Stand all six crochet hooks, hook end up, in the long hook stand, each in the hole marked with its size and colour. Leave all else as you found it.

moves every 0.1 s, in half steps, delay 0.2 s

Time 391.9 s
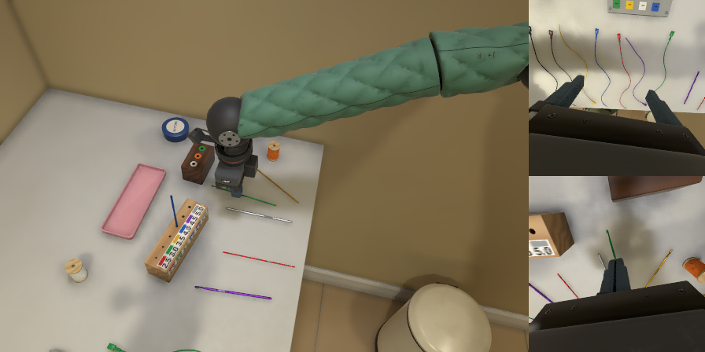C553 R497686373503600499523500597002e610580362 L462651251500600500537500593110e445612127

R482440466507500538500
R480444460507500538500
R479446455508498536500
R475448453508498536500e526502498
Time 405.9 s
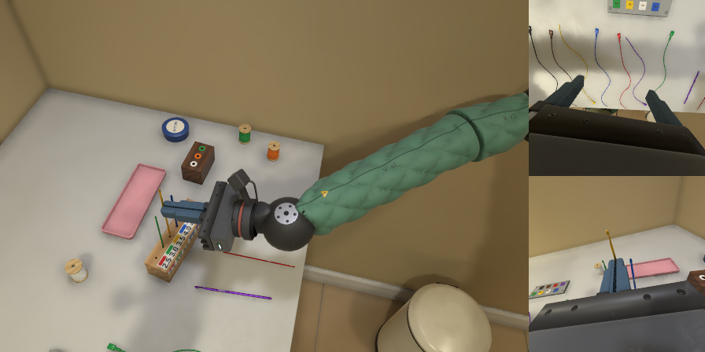C553 R466656343404517520520500598002e635617374 L462650251500600500537500593110e445612127

hold
hold
hold
R501516498
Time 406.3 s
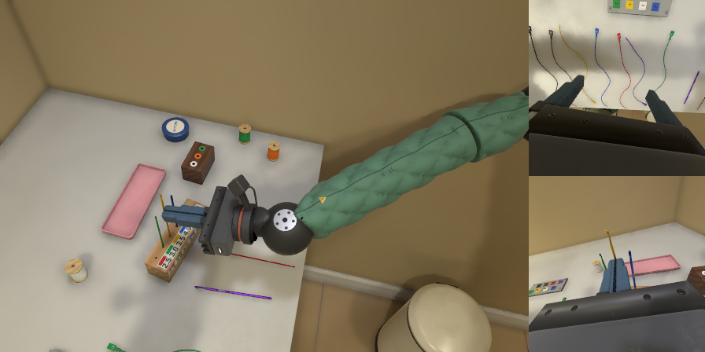C553 R466659343404517520520500598002e634617374 L462650251500600500537500593110e445612127

R501534498e474502502
R501538498e472494501
R502532496500500500511e477492501
R502516496
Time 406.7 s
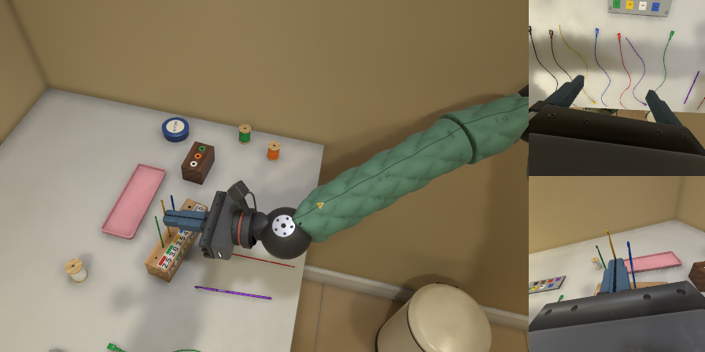C553 R466664343403517520520500598002e633617374 L462650251500600500537500593110e445612127

R501502498
hold
hold
hold
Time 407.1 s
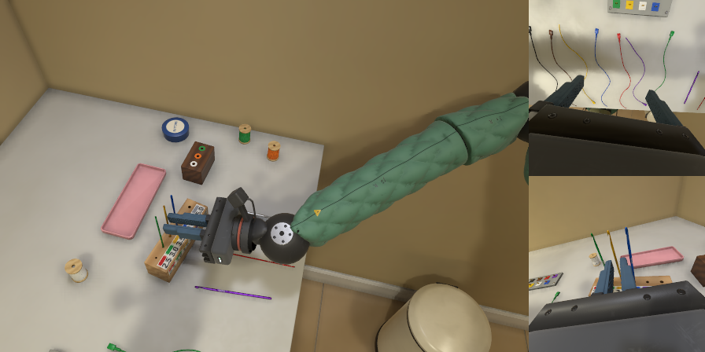C553 R466668343404517520520500598013e631616374 L462650251500600500537500593110e445612127

hold
R511496497499498493500
R520494492498498483500
R531492489494500472500e511464492
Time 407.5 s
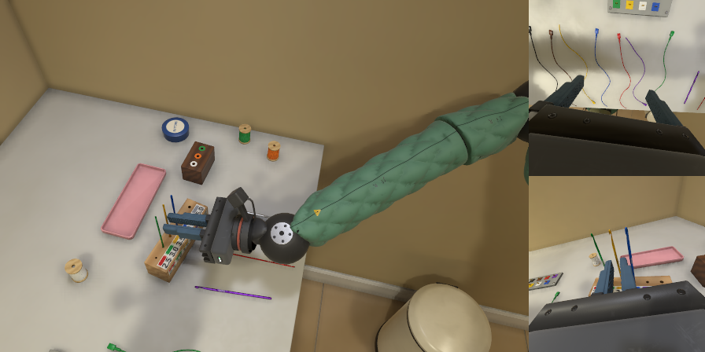C553 R466668343404518520520500598013e631616374 L462650251500600500537500593110e445612127

R535494485494500465500e514460491
R537498481494500460500e504450488
R535500480495498459504e486424479
R536502476495498459500e474390468
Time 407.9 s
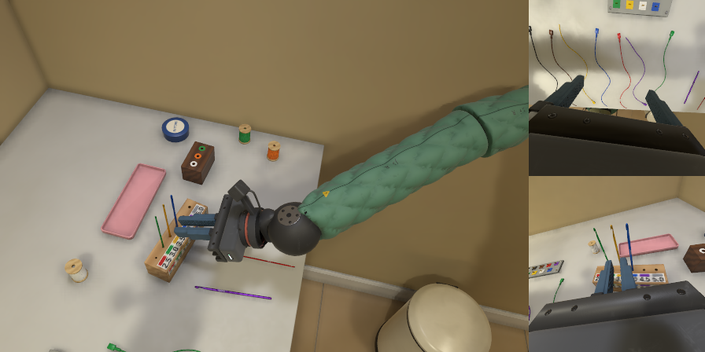C553 R473668341409538518519500598013e636611373 L462650251500600500537500593110e445612127

R534504475494498460506
R535506473494500460500
R533508472495500459503
R532510474495500459500
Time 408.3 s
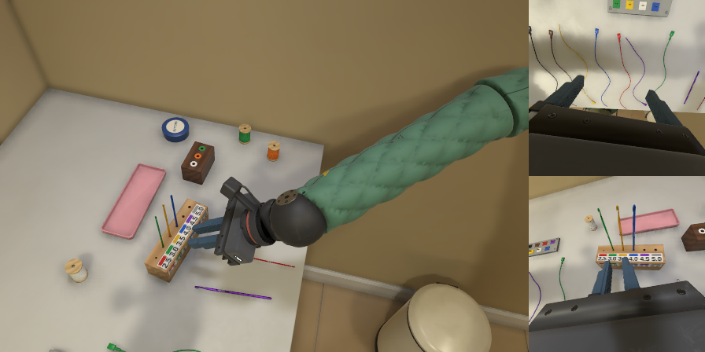C553 R480669336424563514517499598019e634591367 L462650251500600500537500593110e445612127

R528510472495500459500e427388434
R526514473493498458500
R526516473493498458503
R526518473492500460500
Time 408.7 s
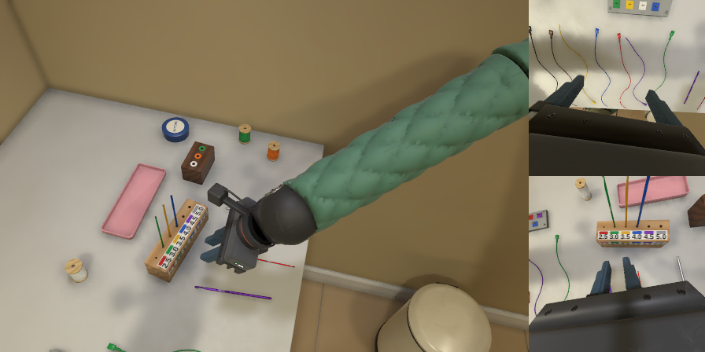C553 R486672331445583511517498599022e625565354 L462650251500600500537500593110e445612128

R523518474494500460500
R519518474492498460500e437530516
R516518474492498460500e436540522
R516520479494498460500e430538517
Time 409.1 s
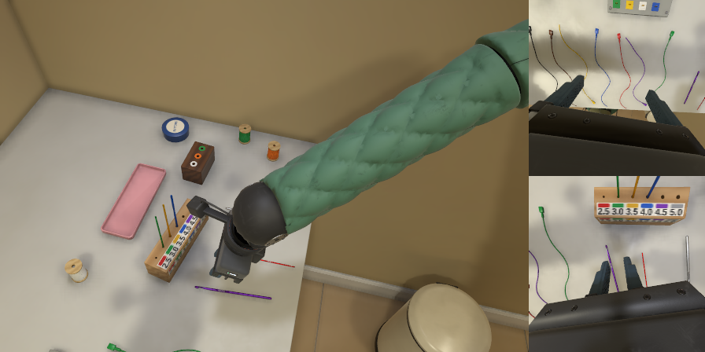C553 R491676326471596506515498599025e614558348 L462650251500600500537500593110e445612128

R514518482496498461500e426540515
R511518483494498460500e420538510
R509518487494500460500e421540508
R505516491496500466500e429544510
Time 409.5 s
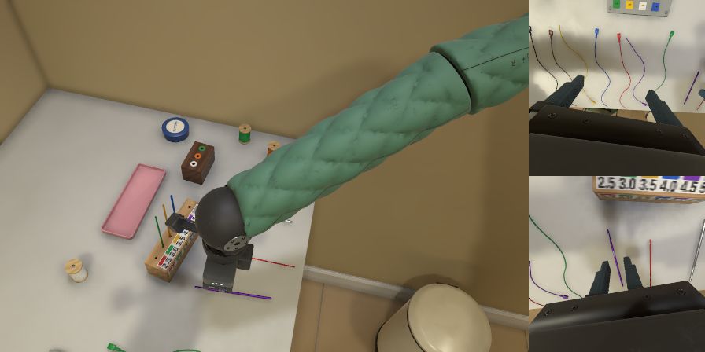C553 R493681322500600501513499599025e603565352 L462650251500600500537500593110e445612128

R503512495495500475500e440536506
R502508496498498483500e451520499
R502502496499498488500
hold
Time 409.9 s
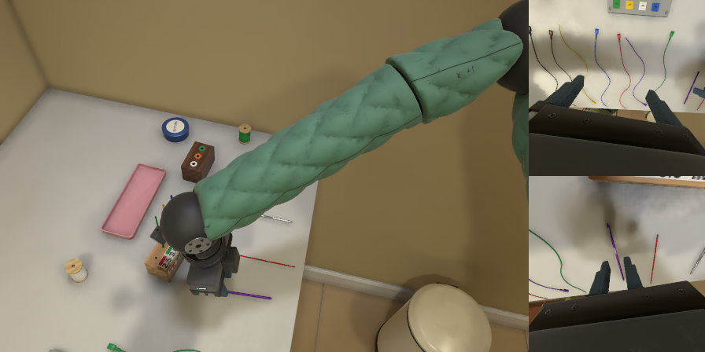C553 R494684320522597497513500599025e591572354 L462650251500600500537500593110e445612128

R501496498
hold
hold
R501508498
R501520498
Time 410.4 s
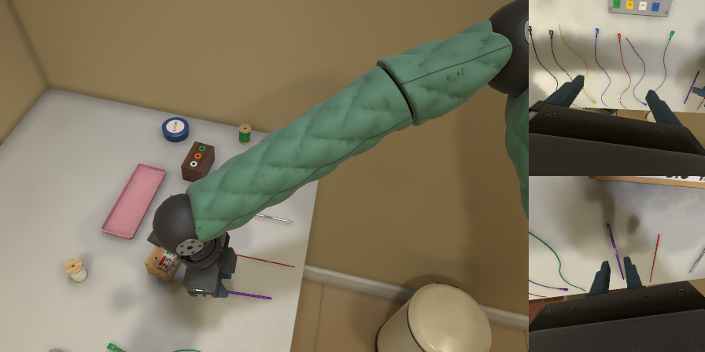C553 R494685320526597497512500599025e588572353 L462650251500600500537500593110e445612128

R501528498
R501528498
R501520498
R504512497
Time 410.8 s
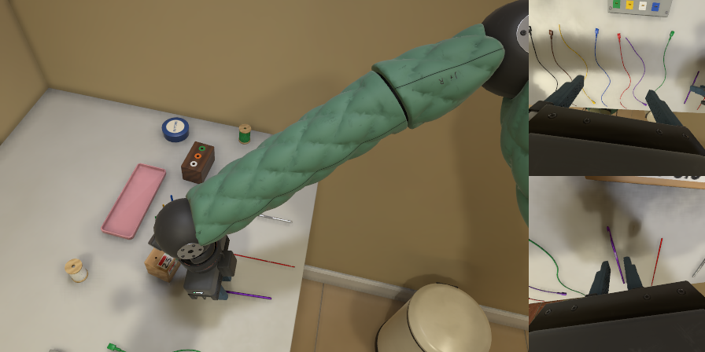C553 R494689320526597497512500599025e586574353 L462650251500600500537500593110e445612128

R504504497
hold
R501498498500500500475
hold
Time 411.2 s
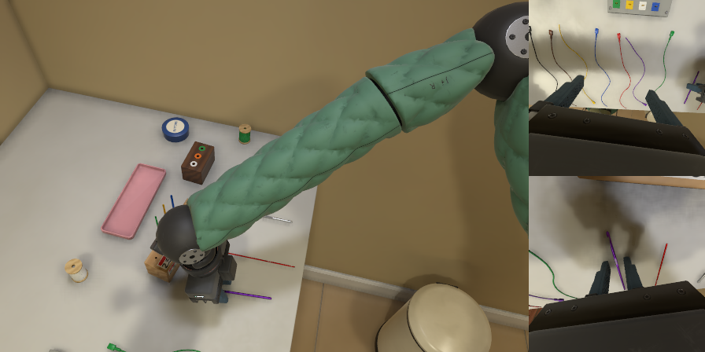C553 R494693320525597497512500599025e585575354 L462650251500600500537500593110e445612128

hold
hold
hold
hold
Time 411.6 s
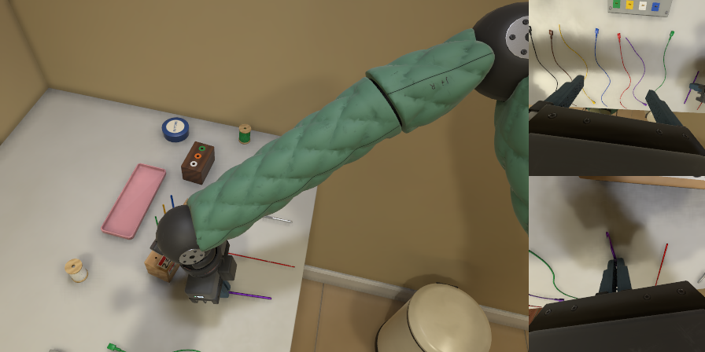C553 R494693320525597497512500599003e585575354 L462650251500600500537500593110e445612128

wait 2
R503488499501500507500
R502476501502500517500
R500458504504500527500
R498446508503500533500
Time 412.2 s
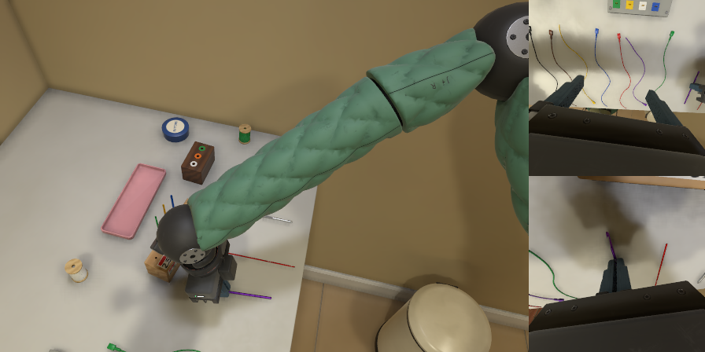C553 R494692320525597497512500599003e587575354 L462650251500600500537500593110e445612128

R492444514503498538500
R490446519503498538500
R489448526504500536500
R487448529504500539500
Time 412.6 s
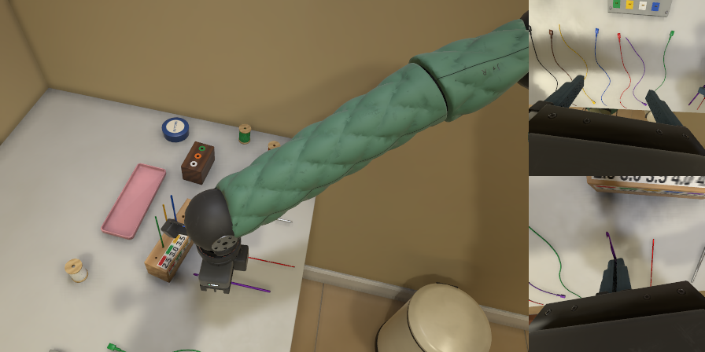C553 R493683323501600499512501599003e603574358 L462650251500600500537500593110e445612128

R485448533504498539500
R484450534504498539500
R480452537504498539500
R480456537504500536500
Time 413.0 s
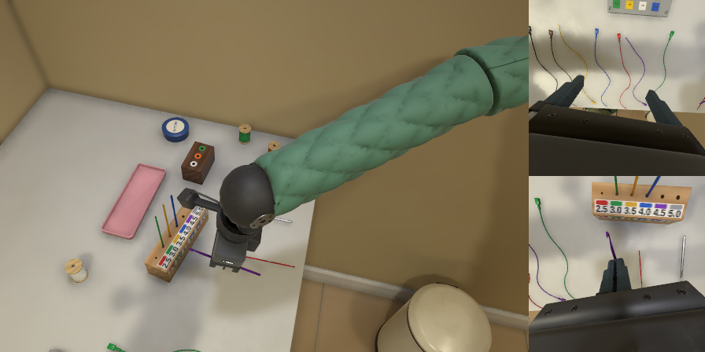C553 R490672329474597502511501599003e620579362 L462650251500600500537500593110e445612128

R479458539503500538500
R478462538504498539500
R477466540504498539500
R475466539504500539500
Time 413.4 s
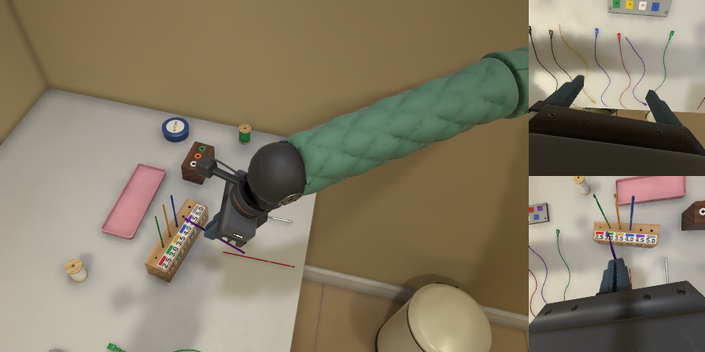C553 R486663338449586504510502600003e634588366 L462650251500600500537500593110e445612127

R476470537504500539500
R475474534503498540500
R475478530503498540500
R475482525504500539500
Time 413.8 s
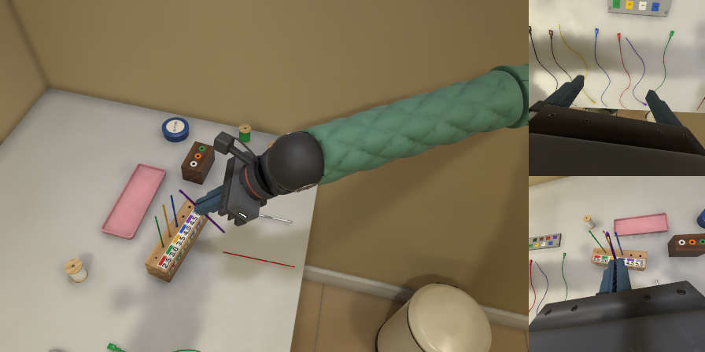C553 R480657346427569505508501600003e643600369 L462650251500600500537500593110e445612127

R478486520503500538500
R478490516503498538500
R484496509504498531500
R486498504504500527500
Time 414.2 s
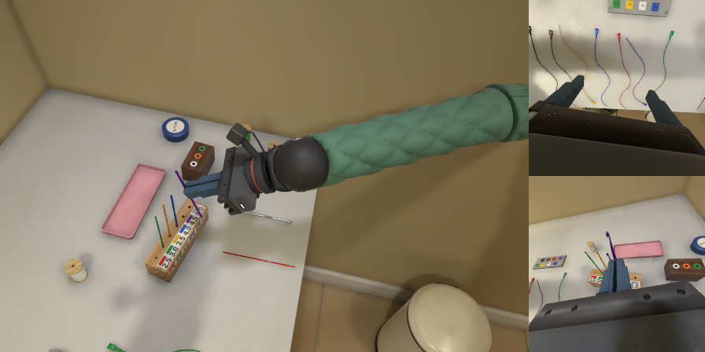C553 R475654352411546506507501600003e647613372 L462650251500600500537500593110e445612127

R493498501501500519500
R496496498501498512500
hold
R501496498501500503500
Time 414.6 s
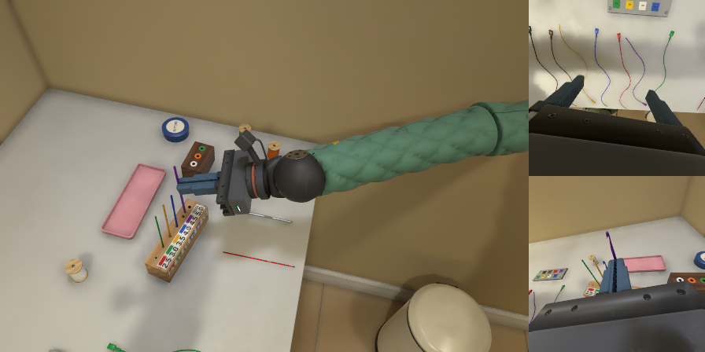C553 R472654354404528506507500600003e648624373 L462650251500600500537500593110e445612127

hold
hold
hold
hold
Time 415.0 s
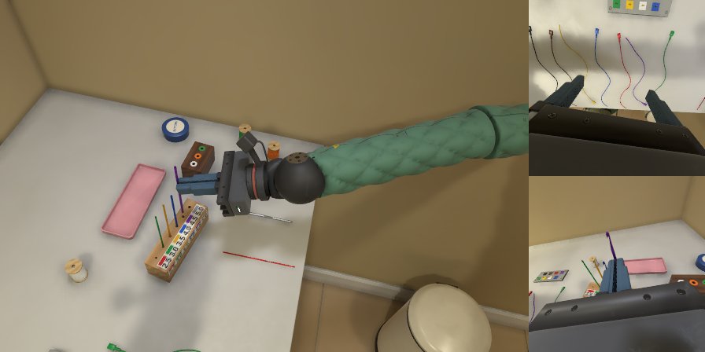C553 R471654354403526506506500600003e648625373 L462650251500600500537500593110e445612127

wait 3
R501494498
hold
R502494496
hold
hold
R504504497
R504514497
R504518497
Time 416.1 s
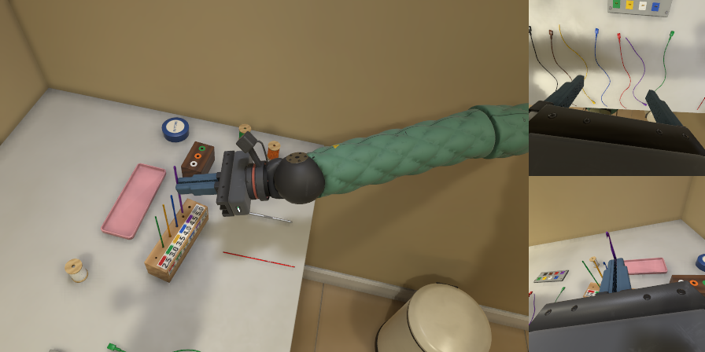C553 R471654354404526506506500600003e648625373 L462650251500600500537500593110e445612127

R503516499
R502510496
R502500496
hold
